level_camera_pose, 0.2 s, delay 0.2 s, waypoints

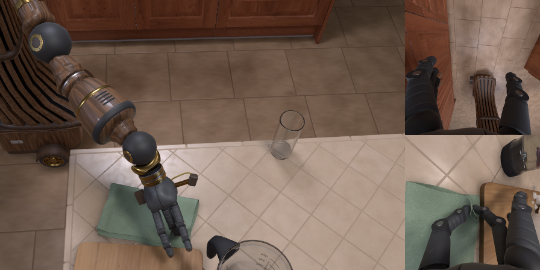R 11 1113 451, 40 77 -50, 4 -56 -83, 0, tips 0 -11 145, 23 84 143, 0 5 147, -23 77 145. L 92 1084 1634, 0 100 0, 10 0 -100, 126, tips 0 76 145, 23 -74 147, 0 -74 147, -23 -74 147. Camera 2036, 5 84 55, 100 -6 0
R503778363540577450504444417000t500500500i500500500m500500500r500500500 L523771659500600500510500400126t500500500i500500500m500500500r500500500

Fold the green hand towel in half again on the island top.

R503778361543574448500442419000t500525486i500505496m500466476r500500501
